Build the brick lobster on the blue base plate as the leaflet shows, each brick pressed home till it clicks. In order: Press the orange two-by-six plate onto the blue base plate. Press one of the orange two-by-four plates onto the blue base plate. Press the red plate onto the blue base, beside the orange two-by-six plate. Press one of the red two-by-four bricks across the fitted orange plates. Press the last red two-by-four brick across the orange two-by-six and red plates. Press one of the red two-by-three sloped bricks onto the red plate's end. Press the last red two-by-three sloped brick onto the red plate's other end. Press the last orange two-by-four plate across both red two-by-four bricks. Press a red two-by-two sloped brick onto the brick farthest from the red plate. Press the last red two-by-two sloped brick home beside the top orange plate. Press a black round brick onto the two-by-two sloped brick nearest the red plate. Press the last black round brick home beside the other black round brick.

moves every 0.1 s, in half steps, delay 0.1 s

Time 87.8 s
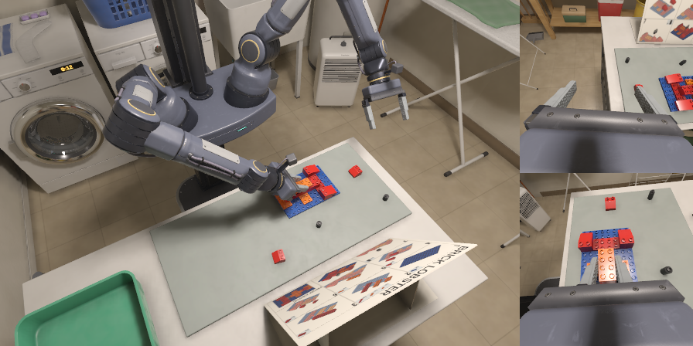C554 R529712394565568534547500411031e431622372 L600690435525564427405500468110e544587491

R498506500
R498506500
R498506502500500502500
R498508502
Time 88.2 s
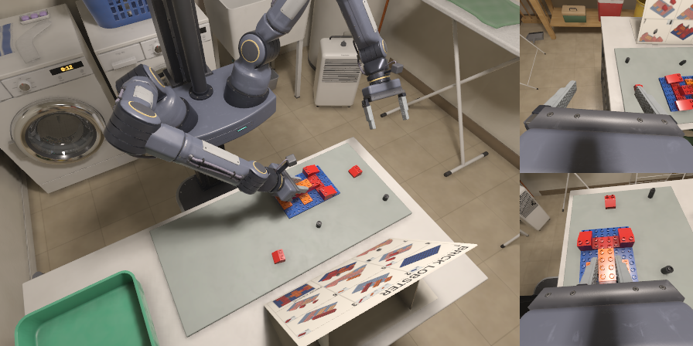C554 R529713394565568534547499412031e431623372 L600690435525564427405500468110e544587491

R498510502
R498508502
R498504502
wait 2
R498504502500500500510
R498504502500500500508
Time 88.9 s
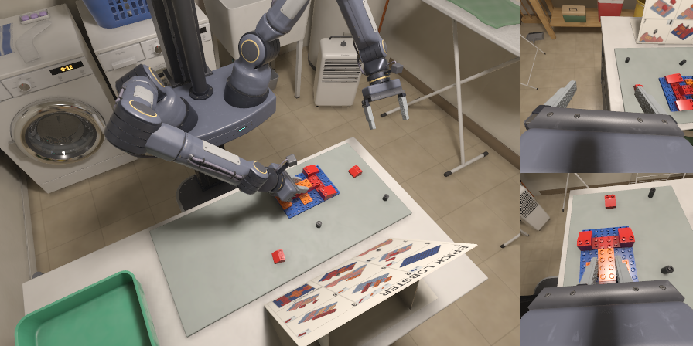C554 R529714394565568534547500412031e432623372 L600690435525564427405500468110e544587491

hold
hold
hold
hold
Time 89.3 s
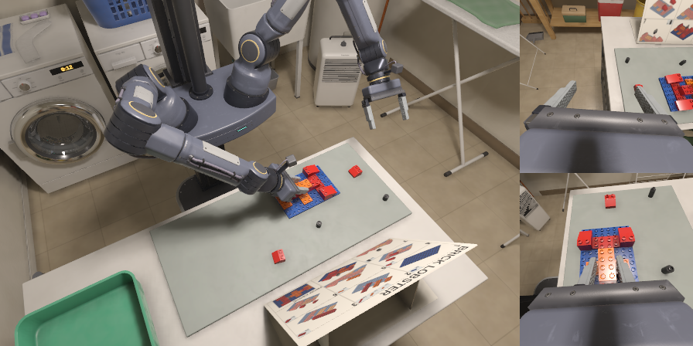C554 R529714394565568534547500412036e432623372 L600690435525564427405500468110e544587491

R496496500
R496490500
R498482502
R498480502
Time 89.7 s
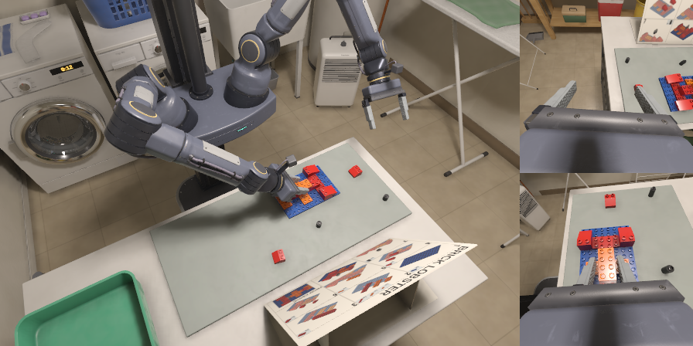C554 R529714394565568534547500412039e431622372 L600690435525564427405500468110e544587491

R498480502
R498488502
hold
hold
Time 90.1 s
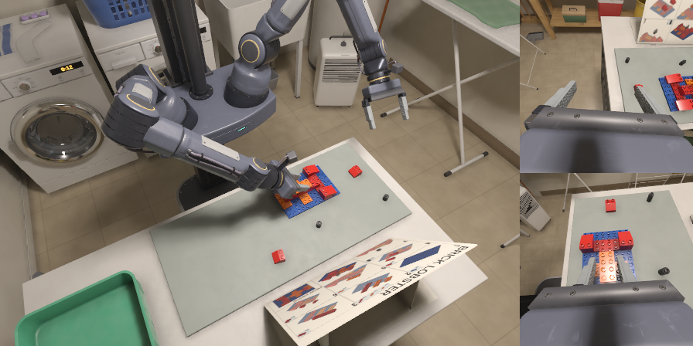C554 R529710394565568534547500412039e431619373 L600690435525564427405500468110e544587491

R498498500500500500475
hold
hold
hold
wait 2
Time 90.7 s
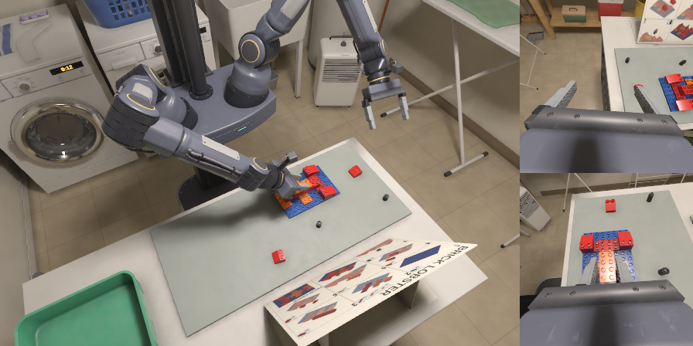C554 R529710394565568534547500412026e431619373 L600690435525564427405500468110e544587491

hold
R498506502
R500514502
R500518500
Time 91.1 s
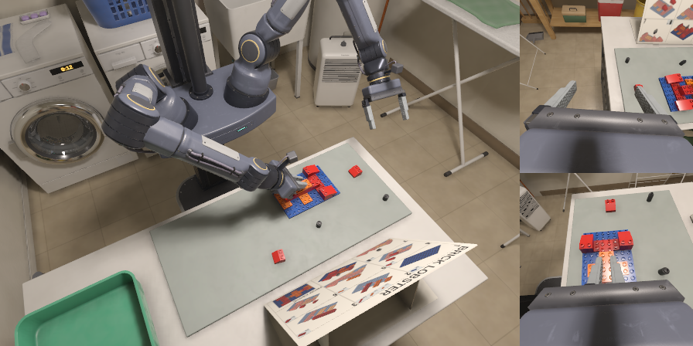C554 R529711394565568534547500412014e431620373 L600690435525564427405500468110e544587491

R498522502
R496526500
R496530500
R496528500
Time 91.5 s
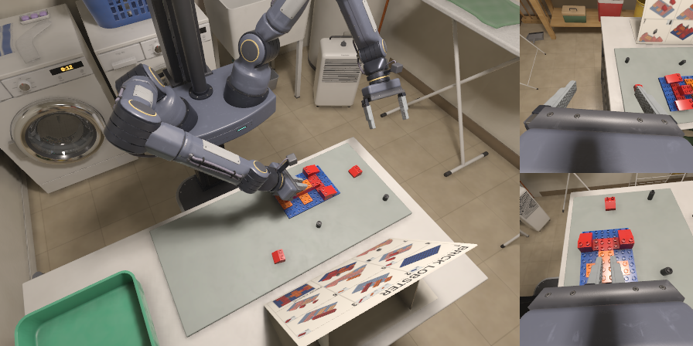C554 R530713394565568534547499412014e432623372 L600690436525564427405500468110e545587491

R496524500
R496512500
R496500502
R496498502
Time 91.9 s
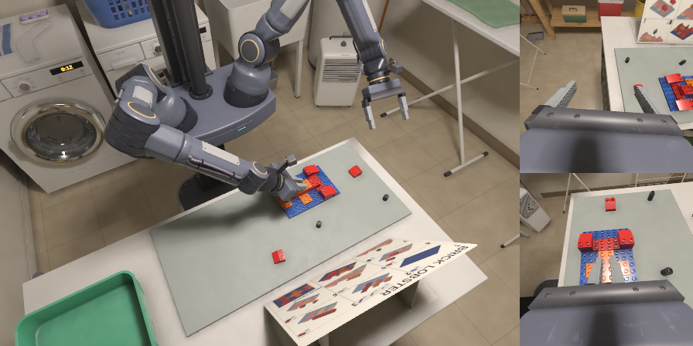C554 R530713394566567534547499412014e431623372 L600690435525564427405500468110e545587491

hold
hold
R496498502500500500500
hold
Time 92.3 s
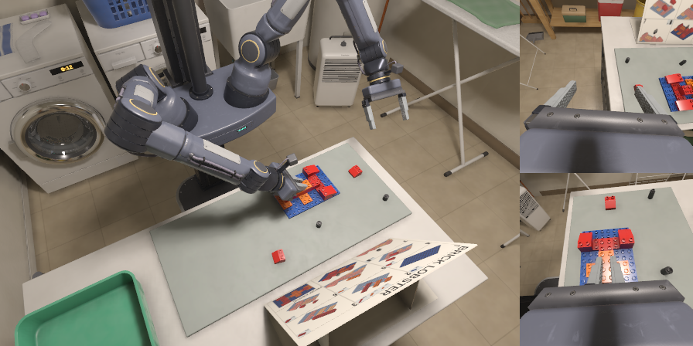C554 R530713394565568534547500412014e432622373 L600690435525564427405500468110e544587491

R498496500500500500534
R498484498
R495468491
R483460468500504498500
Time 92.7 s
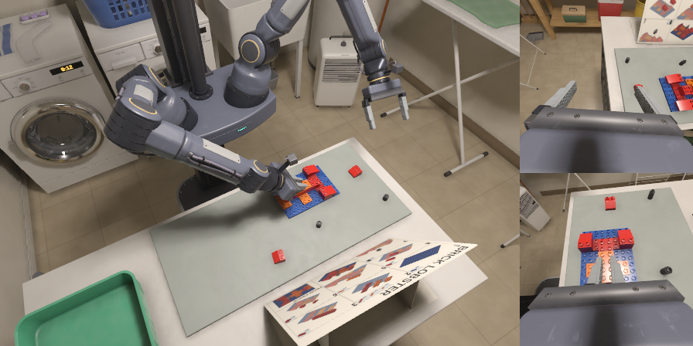C554 R530712394565568534547500412014e432621373 L600690435525564427405500468110e544587491

R470460439500508498500
R462468420502510498500e448492493
R459478411502512498500e449504487
R459488409500512498500
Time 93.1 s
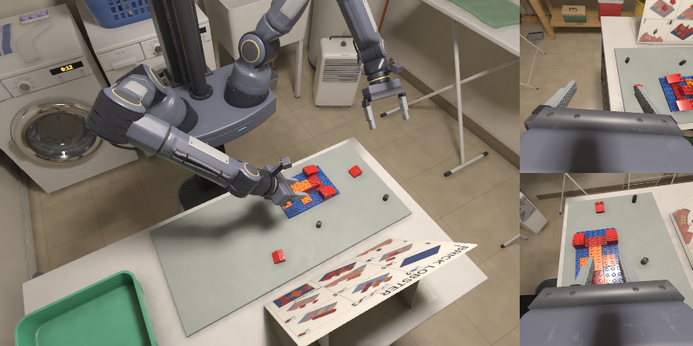C554 R524703382567567531542500409048e423616373 L600690435525564427405500468110e544587491

R459494409500512496500
R457502407500512496500
R459508409500510498500
R459518411500510498500
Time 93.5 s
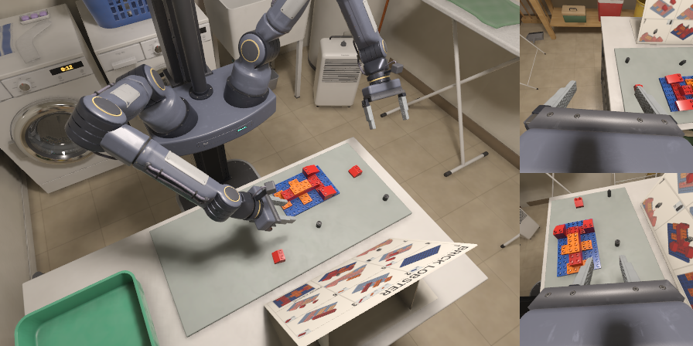C554 R516702362571566525534500406048e414619370 L600690435525564427405500468110e545587491

R460526416500512498500
R465536426500510498500
R474544441500508498500
R483540466
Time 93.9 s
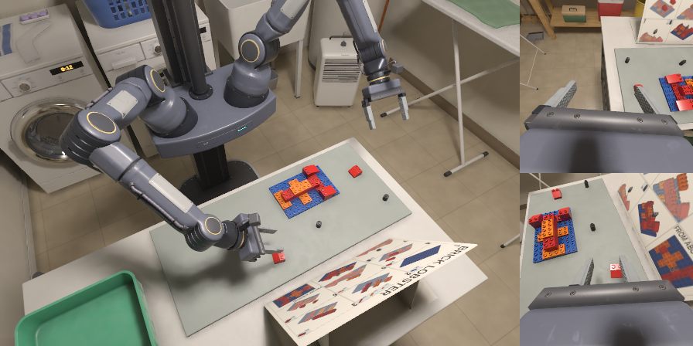C554 R507708343574565520526500404048e409626367 L600690435525564427405500468110e545587491

R493526489
hold
R500502502
hold
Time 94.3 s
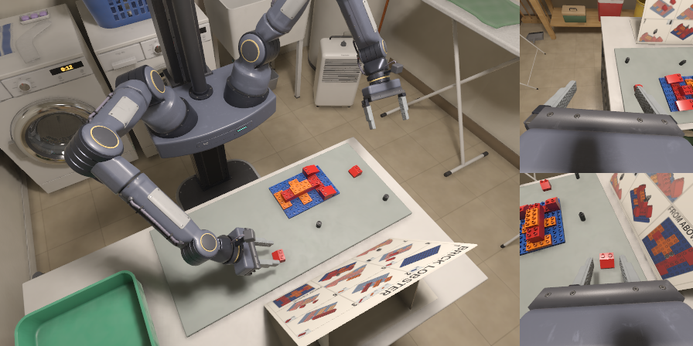C554 R505714338574564519524500403048e409632365 L600690435525564427405500468110e545587491

hold
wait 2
R510506505
R521514506
R521522506
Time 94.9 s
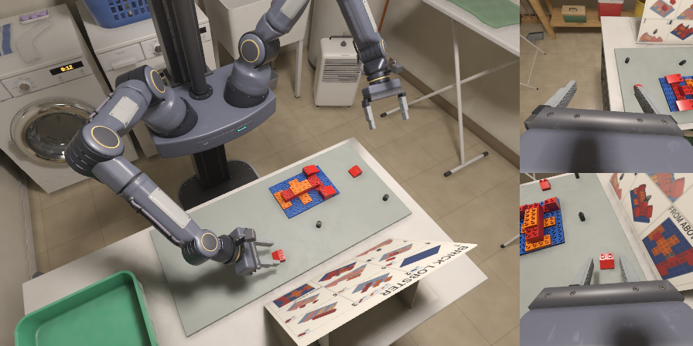C554 R506715339574564519525500403048e410632365 L600690435525564427405500468110e545587491

R514526505
R506520503
R500512502
hold
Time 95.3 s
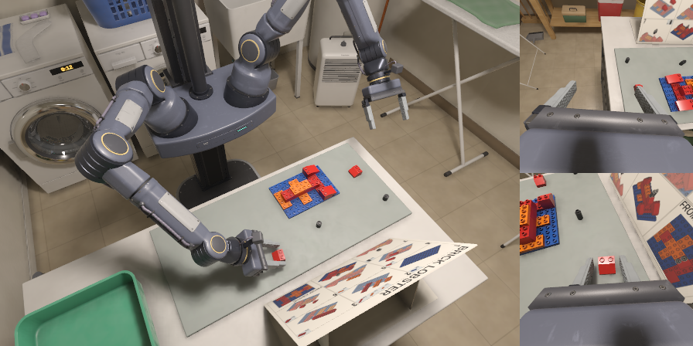C554 R510720340574564519524500403048e413636364 L600690435525564427405500468110e545587491

hold
hold
R500498500500500500460
R498498500500500500460
R498498502500500500460
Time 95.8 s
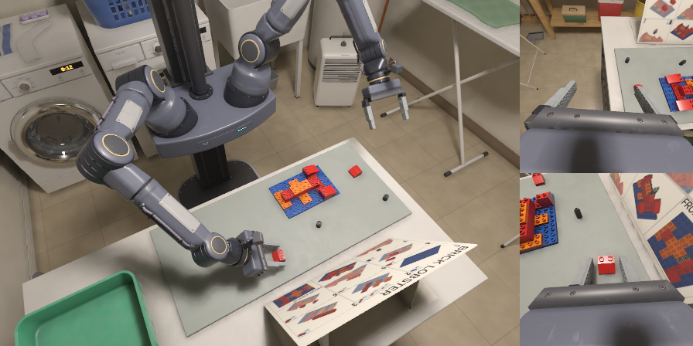C554 R510721340574564519524500403048e413637364 L600690435525564427405500468110e545587491

hold
R500498502500500498461
hold
R498492502
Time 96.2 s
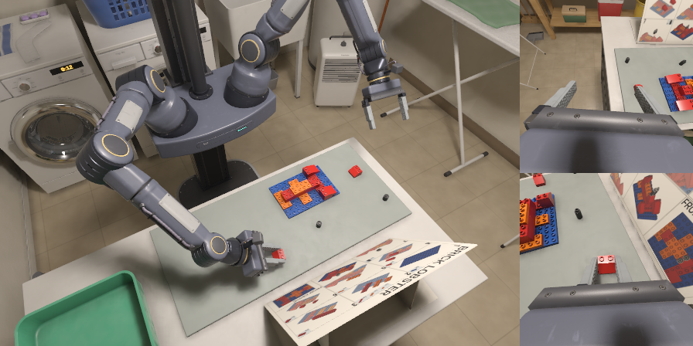C554 R510721340575564519524500403030e413637364 L600690435525564427405500468110e545587491

R498478504
R502464520500498500500
R507454547500494500500
R511456569500490500500e495460514
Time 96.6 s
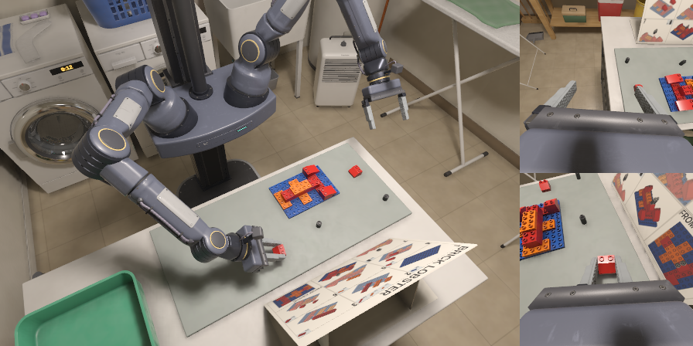C554 R511715343574564520525500403030e412633365 L600690435525564427405500468110e545587491

R511464586500488500500e497464514
R513474592500486500500e503468512
R516478596500486500500e509472511
R516486598500486500500e511480509
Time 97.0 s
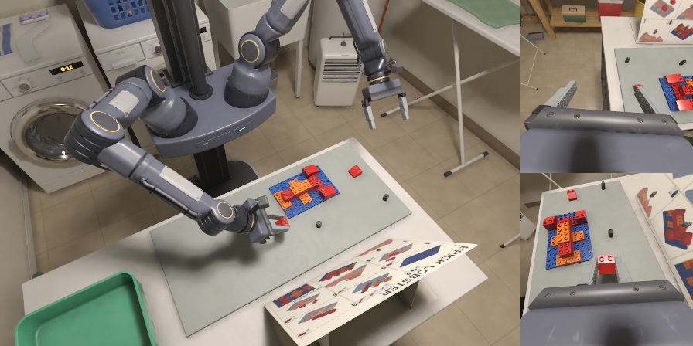C554 R514708361572564526534500406030e412625368 L600690435525564427405500468110e544587491

R514492598500486500500e515486508
R513500592500486500500e519490506
R512508582500488500500e522504500
R510512561500492500500
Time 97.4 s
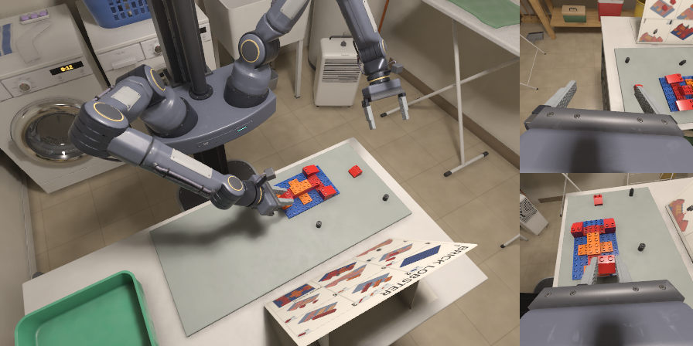C554 R517708382569564533544499410030e415621370 L600690435525564427405500468110e544587491

R503514532500496500500
R499510514
R497506506
R498500502
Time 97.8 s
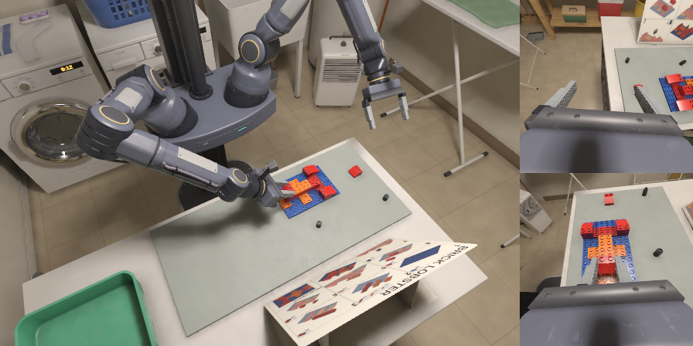C554 R518710388568565535546500411030e418623369 L600690435525564427405500468110e544587491

hold
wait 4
R500502502500498500500
R500506502
R498506500
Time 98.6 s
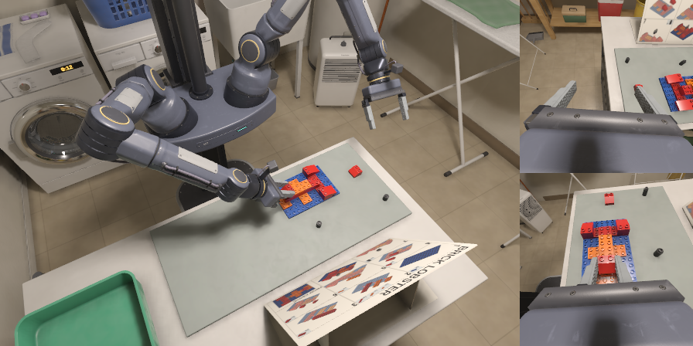C554 R519711388568565535547500412030e418623369 L600690435525564427405500468110e544587491

R498506500
R498508500
R498510502
R498514502500500502500
